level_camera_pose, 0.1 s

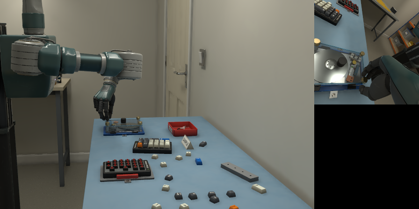R -210 342 1426, 0 100 -1, -33 -1 -94, 21, tips 15 28 125, 24 64 126, 6 65 125, -10 40 66, -22 40 58. Base. Camera 1246, 0 20 98, 100 -1 0
R447585607500600499467499406021t500500500i500500500m500500500r500500500l500500500 B500500500

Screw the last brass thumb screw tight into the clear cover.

R447585607501600499511499401022l500500501
